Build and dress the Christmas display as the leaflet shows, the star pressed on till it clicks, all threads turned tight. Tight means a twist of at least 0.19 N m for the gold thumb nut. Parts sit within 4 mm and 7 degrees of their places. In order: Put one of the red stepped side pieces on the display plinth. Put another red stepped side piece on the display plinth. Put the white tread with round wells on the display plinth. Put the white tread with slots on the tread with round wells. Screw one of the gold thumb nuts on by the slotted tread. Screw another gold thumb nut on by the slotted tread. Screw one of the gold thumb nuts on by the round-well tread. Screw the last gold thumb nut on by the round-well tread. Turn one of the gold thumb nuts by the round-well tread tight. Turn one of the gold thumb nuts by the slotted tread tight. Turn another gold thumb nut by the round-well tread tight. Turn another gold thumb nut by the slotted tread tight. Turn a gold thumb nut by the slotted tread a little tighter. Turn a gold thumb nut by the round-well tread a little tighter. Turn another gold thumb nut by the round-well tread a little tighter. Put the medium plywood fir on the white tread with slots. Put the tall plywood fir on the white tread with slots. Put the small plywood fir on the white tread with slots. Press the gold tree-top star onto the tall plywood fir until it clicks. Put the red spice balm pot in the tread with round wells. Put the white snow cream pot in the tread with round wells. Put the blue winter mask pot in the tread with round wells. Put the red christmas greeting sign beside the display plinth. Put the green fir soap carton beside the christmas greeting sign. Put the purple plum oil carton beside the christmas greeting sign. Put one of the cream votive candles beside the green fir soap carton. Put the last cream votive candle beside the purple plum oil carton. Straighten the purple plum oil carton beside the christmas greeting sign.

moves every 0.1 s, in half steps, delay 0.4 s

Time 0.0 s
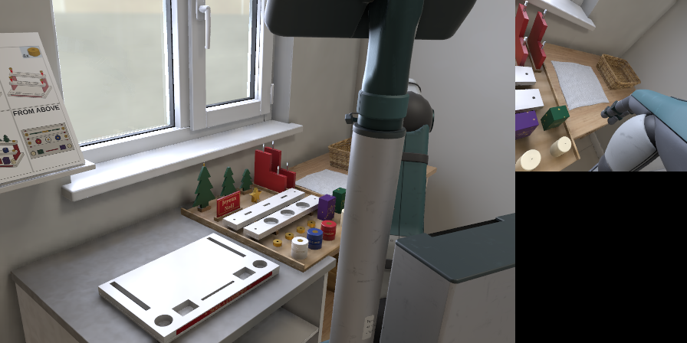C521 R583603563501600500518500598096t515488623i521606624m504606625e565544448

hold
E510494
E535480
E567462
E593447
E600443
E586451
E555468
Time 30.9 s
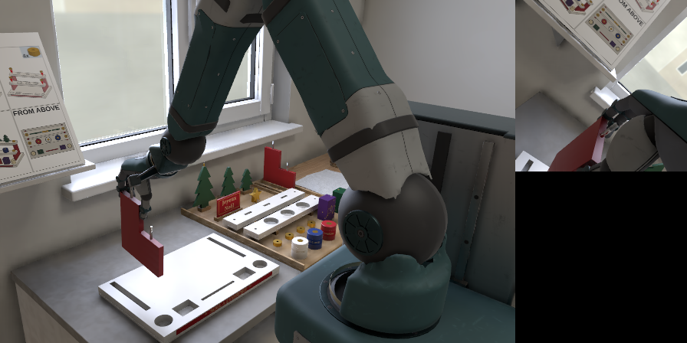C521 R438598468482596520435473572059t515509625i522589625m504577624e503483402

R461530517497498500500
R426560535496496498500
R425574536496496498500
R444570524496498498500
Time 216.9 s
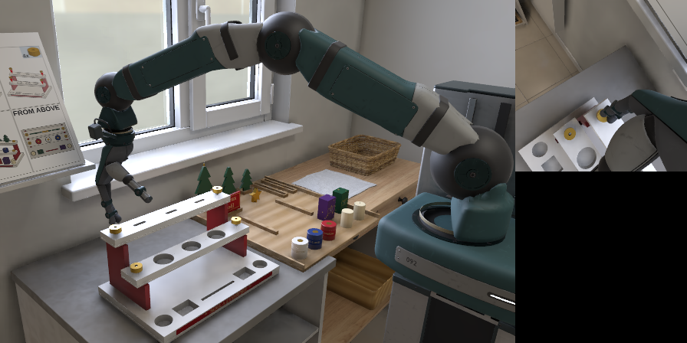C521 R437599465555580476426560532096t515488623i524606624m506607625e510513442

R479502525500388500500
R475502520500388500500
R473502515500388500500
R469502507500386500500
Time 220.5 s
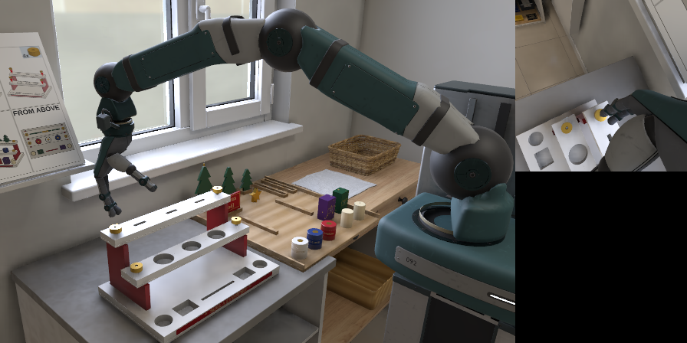C521 R437594466556581481424559526096t515488623i524606624m504606626e511512442

hold
R530506532500466500500
R562510566500432500500
R575510577500420500500
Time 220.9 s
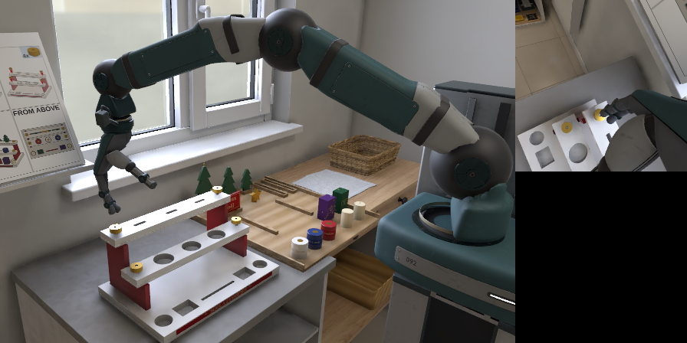C521 R437593466557580480424560526096t515488623i524606624m506606625e511512442

R577510576500418500500
R575510575500418500500
R577510576500420500500
R578510578500422500500
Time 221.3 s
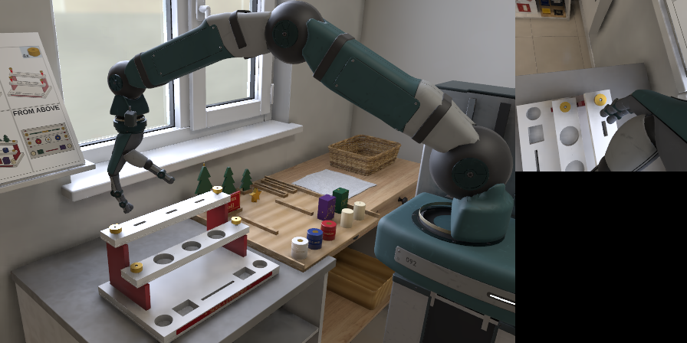C521 R446595476560580500420560501096t515488623i524606624m506606625e514509444

R578510578500422500500
R579510579500424500500
R581510580499424499500
R581512580499426499500
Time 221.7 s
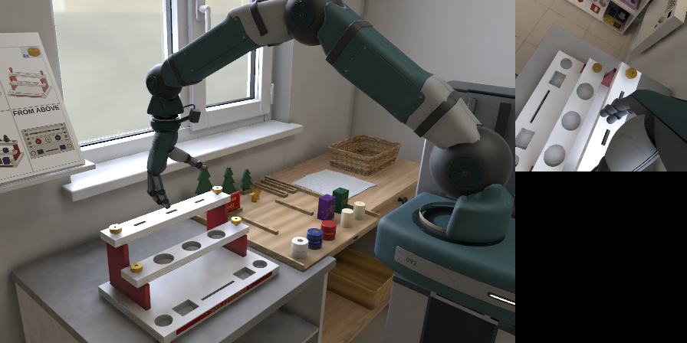C521 R462597494549580535434560455096t515488623i524606624m506606625e522502450

R577518576500430500500
R560540561500446500500
R540560542500464500500
R519566520500480500500
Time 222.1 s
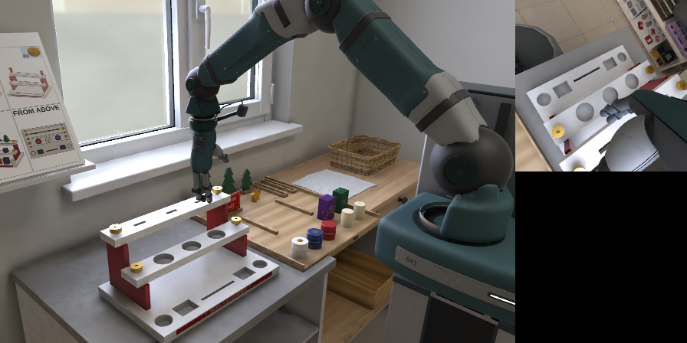C521 R479599512522580556470560426096t515488623i524606624m506606625e531497456

R505554506
R500528500
R499508499
hold
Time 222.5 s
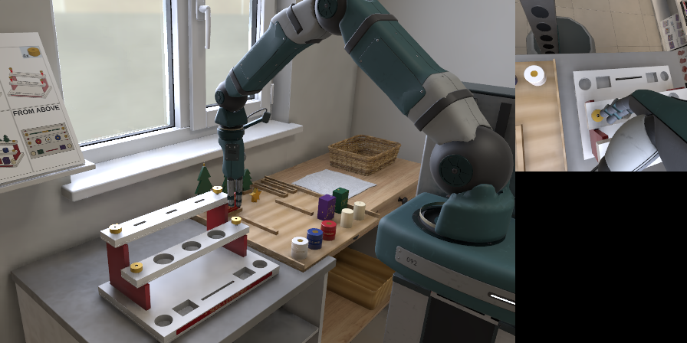C521 R490609524501580560498560420096t515488623i524606624m506606625e536498463

hold
hold
hold
hold
hold
